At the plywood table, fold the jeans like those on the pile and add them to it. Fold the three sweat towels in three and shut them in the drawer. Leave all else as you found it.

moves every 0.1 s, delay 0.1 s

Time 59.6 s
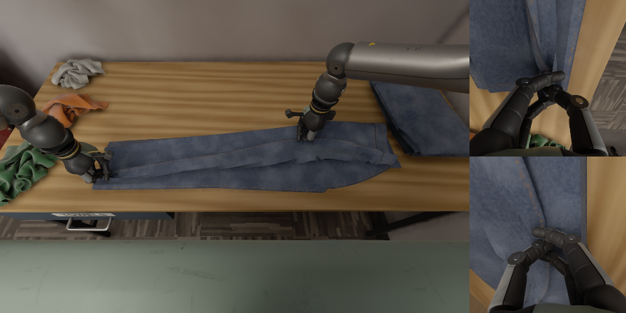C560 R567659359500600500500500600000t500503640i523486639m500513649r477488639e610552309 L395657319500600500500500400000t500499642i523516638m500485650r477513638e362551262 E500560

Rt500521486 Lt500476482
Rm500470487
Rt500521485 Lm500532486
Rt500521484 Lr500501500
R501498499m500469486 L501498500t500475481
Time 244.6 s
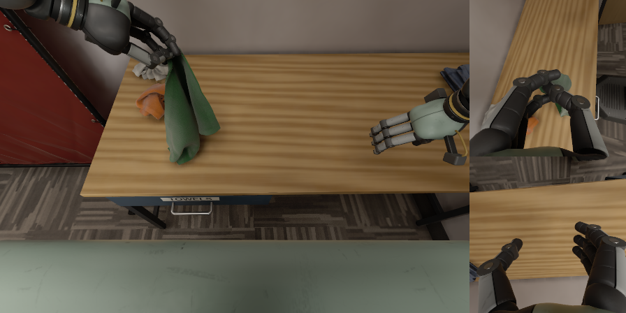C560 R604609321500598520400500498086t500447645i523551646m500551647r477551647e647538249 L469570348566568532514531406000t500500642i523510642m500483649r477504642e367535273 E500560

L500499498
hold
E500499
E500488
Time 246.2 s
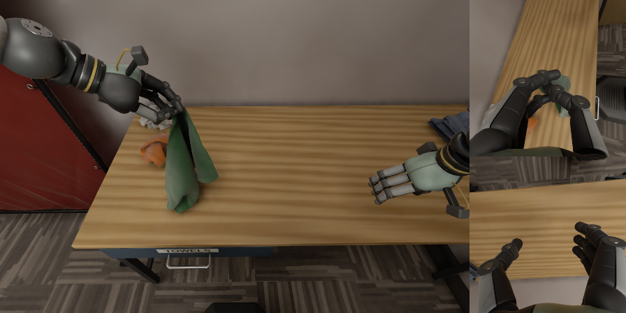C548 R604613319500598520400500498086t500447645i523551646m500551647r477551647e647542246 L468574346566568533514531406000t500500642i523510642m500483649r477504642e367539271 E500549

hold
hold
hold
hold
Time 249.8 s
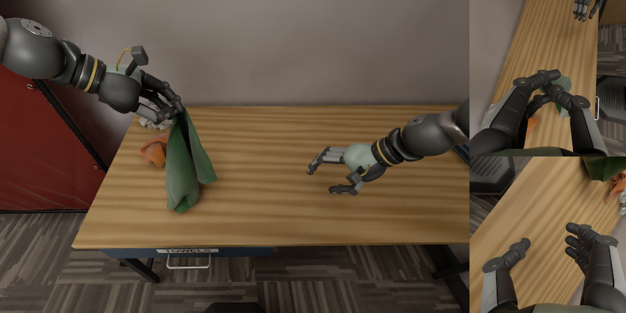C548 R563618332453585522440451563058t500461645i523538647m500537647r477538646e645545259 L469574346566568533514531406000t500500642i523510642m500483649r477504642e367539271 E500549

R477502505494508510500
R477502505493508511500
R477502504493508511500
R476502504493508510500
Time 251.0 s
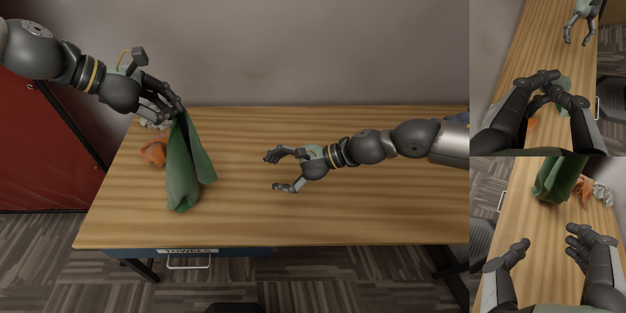C548 R530622339425563520492461592058t500461645i523538647m500537647r477538646e639550275 L469574346566568533514531406000t500500642i523510642m500483649r477504642e367539271 E500549

R477503503493508510500
R480502504494507509500e493507513
R483501503495506508500
R487501501496505506500
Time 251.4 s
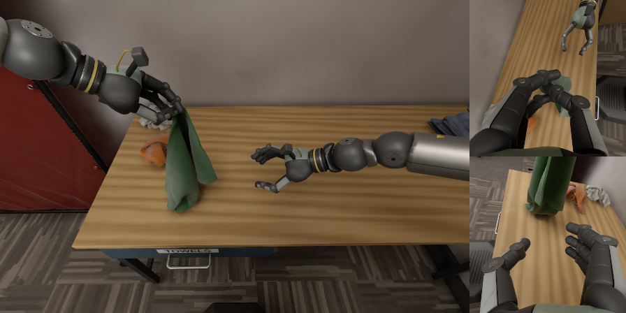C548 R521623341419554522507471595058t500461645i523538647m500537647r477538646e636554280 L469574346566568533514531406000t500500642i523510642m500483649r477504642e367539271 E500549

R491500500497503504500
R495500500499501502500
hold
hold
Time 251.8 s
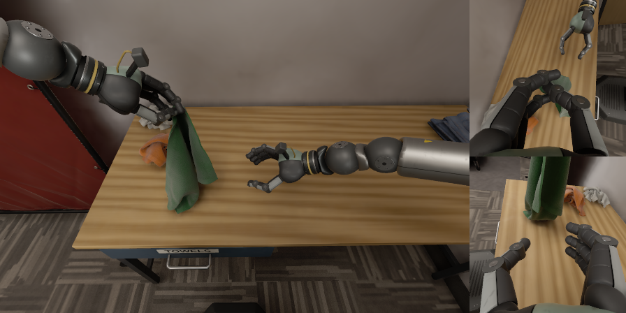C548 R517624342417550524512475596058t500461645i523538647m500537647r477538646e634556282 L469574345566568532514531406000t500500642i523510642m500483649r477504642e367539271 E500549

hold
R497500498499499503500t500501500i500499500m500499500r500499500
R493502498497498506500t500505500i500495500m500496500r500496500
R489504499496497509500m500495500r500495500
R486505499495495511500t500505500i500495500m500495500r500495500
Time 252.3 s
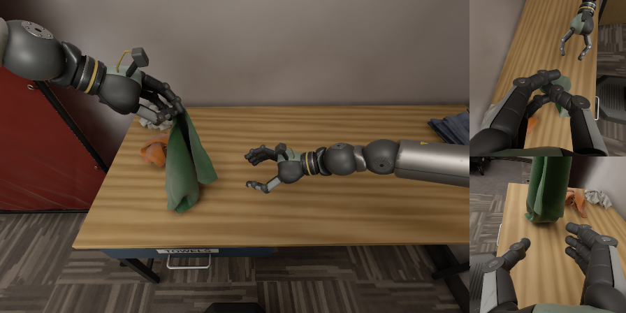C548 R516624341414547521512478597057t500462645i523537647m500536647r477537646e634558283 L469574346566568533514531406000t500500642i523510642m500483649r477504642e367539271 E500549

R484505498495495511500i500498500m500499500r500499500
R484505498495495512500t500514497i500493499m500493499r500493499
R484505498494495512500t500501500i500498500m500498500r500498500
R484505498494495512500m500499500
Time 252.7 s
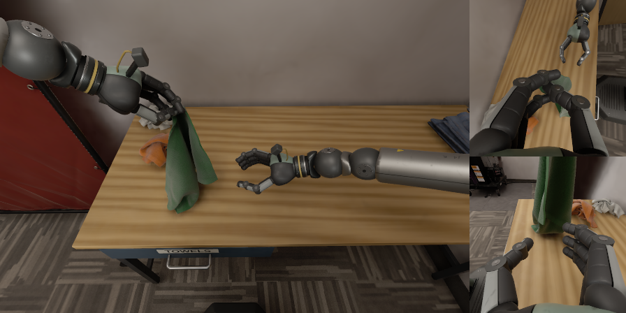C548 R509626341406533511507487599046t500468645i523532647m500532646r477532646e630565288 L469574345566568533514531406000t500500642i523510642m500483649r477504642e367539270 E500549

R483505499494495512500e483521514
R483505499495495511500i500501500e482520514
R482504499497497507500e484515512
R481503499
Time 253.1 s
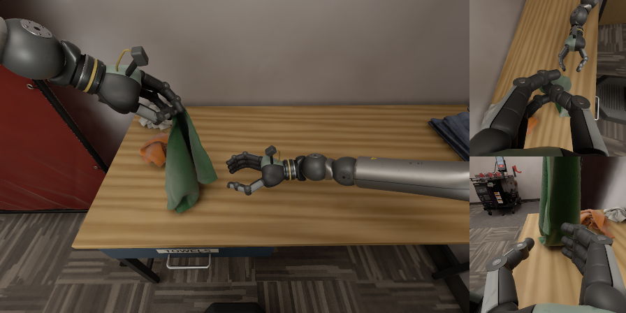C548 R501628340401517501501497600045t500468645i523530647m500531646r477531646e623573293 L469574345566568533514531406000t500500642i523510642m500483649r477504642e367539270 E500549

R481503499
R481502498
R483502499
R486502500
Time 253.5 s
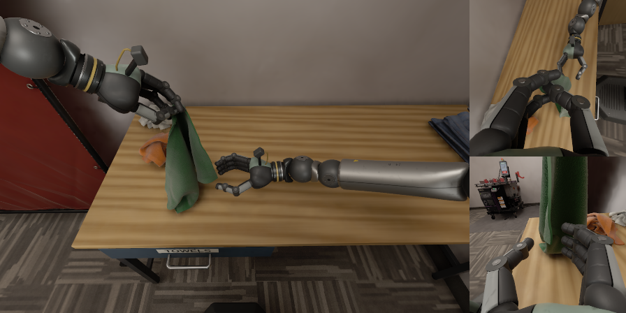C548 R492629340401514500500498600045t500467645i523531647m500531646r477531646e617577297 L469574345566568533514531406000t500500642i523510642m500483649r477504642e367539270 E500549

R490501499
R493500499
hold
hold
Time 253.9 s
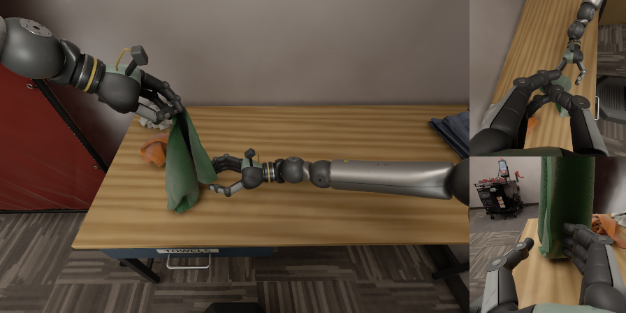C548 R487630340401515500500498600045t500467645i523531647m500531646r477531646e614579299 L469574345566568533514531406000t500500642i523510642m500483649r477504642e367539270 E500549

hold
Rt500504500i500496500m500497500r500497500
Rt500505500i500495500m500495500r500496500
Rt500505500i500495500r500496500
Rt500505500i500495500m500496500r500496500
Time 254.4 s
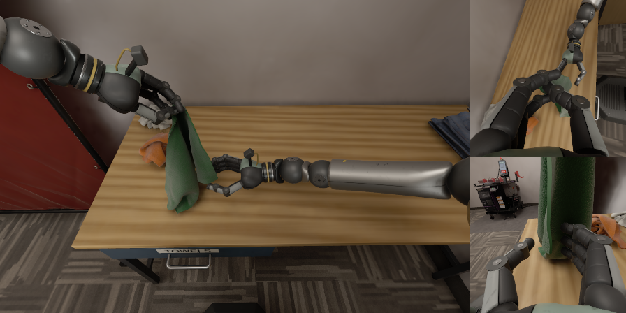C548 R487630340401515501500498600041t500470645i523528647m500528646r477529646e614579299 L469574345566568532514531406000t500500642i523510642m500483649r477504642e367539270 E500549

Rt500505500i500495500m500496500r500496500
Rt500505500i500495500m500496500r500496500
Rt500505500i500495500m500496500r500496500
Rt500505500i500495500m500496500r500496500
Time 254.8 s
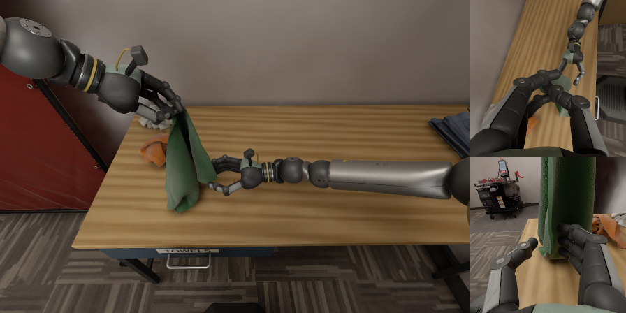C548 R487630340401515501500498600031t500475645i523522647m500524646r477524646e614579299 L469574345566568533514531406000t500500642i523510642m500483649r477504642e367539270 E500549

Rt500505500i500495500m500496500r500496500
Rt500505500i500495500m500496500r500496500
Rt500505500i500495500m500496500r500496500
Rt500505500i500495500m500496500r500496500
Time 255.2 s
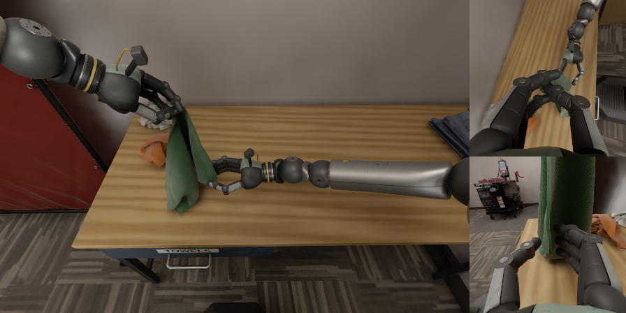C548 R487630340401515501500498600021t500480645i523517647m500519646r477520646e614579299 L469574345566568533514531406000t500500642i523510642m500483649r477504642e367539270 E500549

Rt500505500i500495500m500496500r500496500
Rt500505500i500495500m500496500r500496500
Rt500505500i500495500m500496500r500496500
Rt500505500i500495500m500496500r500496500
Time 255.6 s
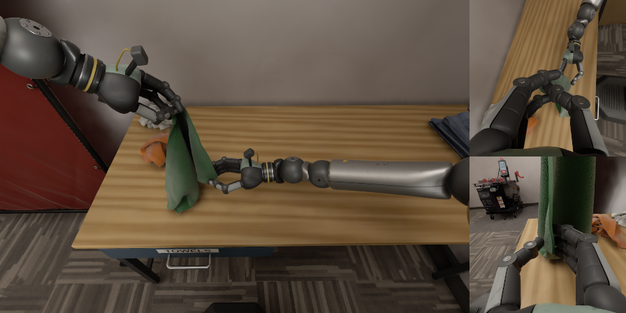C548 R487630340401515501500498600011t500486645i523511647m500515646r477515646e614579299 L469574345566568533514531406000t500500642i523510642m500483649r477504642e367539270 E500549

Rt500505500i500495500m500496500r500496500
Rt500505500i500495500m500496500r500496500
Rt500505500i500494500m500495500r500496500
Rt500506500i500494500m500495500r500496500
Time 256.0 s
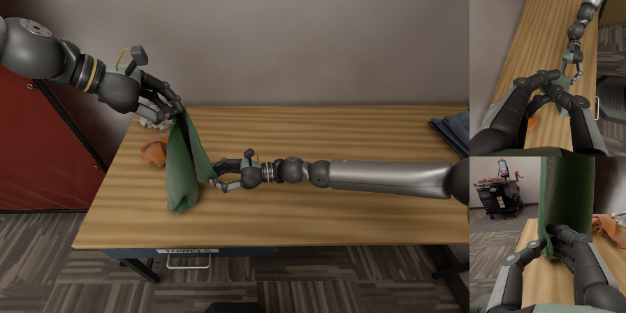C548 R487630340401515501500498600003t500490645i523506647m500511647r477511646e614579299 L469574345566568533514531406000t500500642i523510642m500483649r477504642e367539270 E500549

Rt500507499m500494499r500496500
Rt500502499m500497499r500496500
Rr500495500
R500500499r500495500
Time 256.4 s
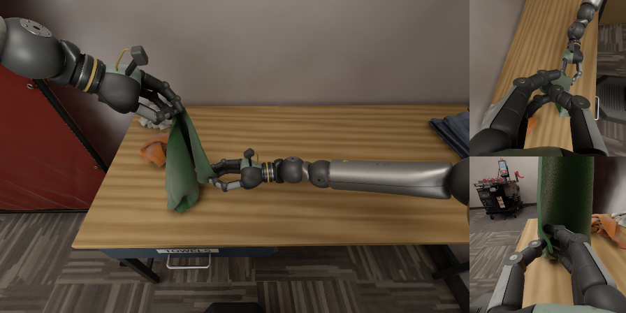C548 R487630340401515501500498600002t500491647i523502648m500511648r477506646e614579299 L469574345566568532514531406000t500500642i523510642m500483649r477504642e367539270 E500549

Rr500495500
Rt500508497i500496498m500495498r500499499
Rt500516492i500492496m500491496r500496497
Rt500523488i500489494m500487495r500493496
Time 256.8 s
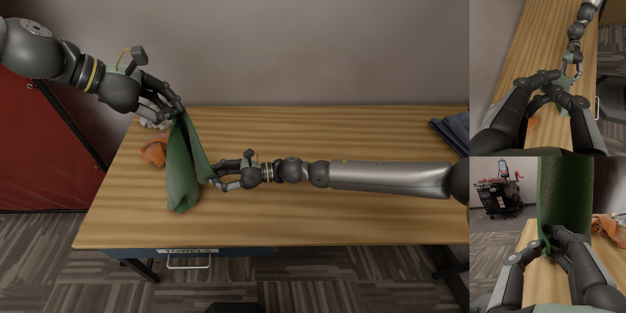C548 R487630340401515501500498600002t500490646i523501647m500510648r477502646e614579300 L469574345566568532514531406000t500500642i523510642m500483649r477504642e367539270 E500549

Rt500524487i500489494m500486494r500493496
hold
hold
Rt500521488
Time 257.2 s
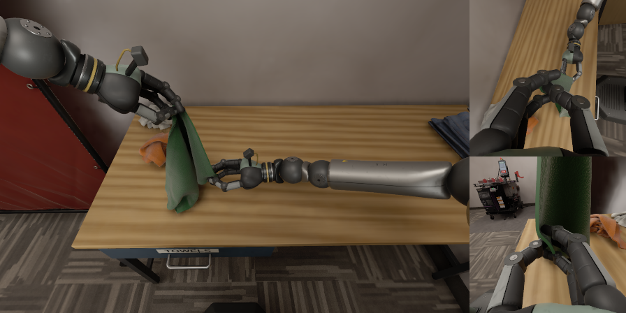C548 R487630340401515501500498600001t500494645i523498646m500512647r477495642e614579300 L469574345566568532514531406000t500500642i523510642m500483649r477504642e367539270 E500549

hold
hold
R506494500501501499500 L502497500
R512489501502502497500 L503495501
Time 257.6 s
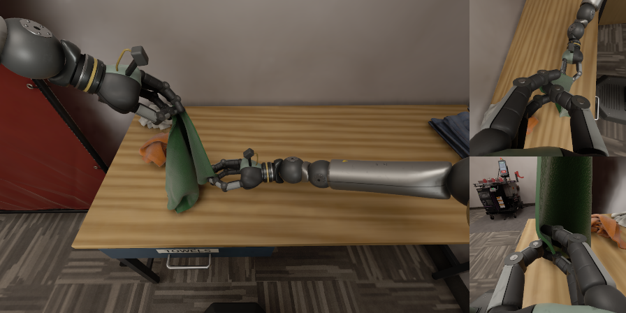C548 R487630340401515501500498600001t500494645i523498646m500512647r477494642e614579300 L469574345566568532514531406000t500500642i523510642m500483649r477504642e367539271 E500549

R518483502502502496500 L504493501501500500500
R523478503503502495500e517476492 L506492501
R524476504504502495500e518474490 L506491502501499500500
R524476504503503495500e517478488 L506491502501499500500
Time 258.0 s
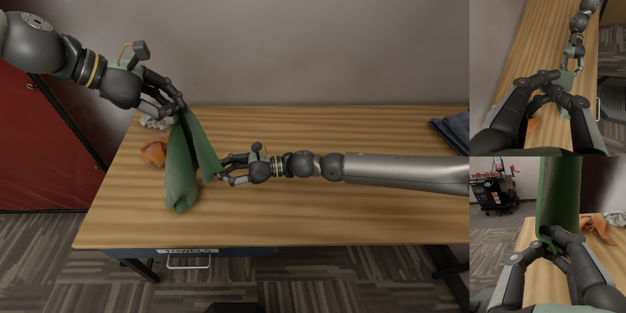C548 R494624342402520504503495600000t500494645i523496644m500513647r477494642e620571296 L470571346566567533514532406000t500500642i523510642m500483649r477504642e368538272 E500549

R524476503503503495500e517479486 L505492502
R524476504504502495500 L505492503501500500500
R524476504504502495500 L505491503502500500500
R523476504503503494500 L505491502
